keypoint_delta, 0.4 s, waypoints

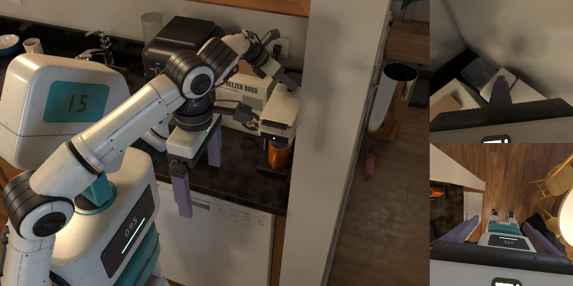R -56 639 560, 0 100 0, -38 0 -92, 128. L 217 858 1170, 65 74 15, 37 -14 -92, 0. Camera 1109, -3 69 73, 100 5 0

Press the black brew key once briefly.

R500500500 L500479500500501500500501500
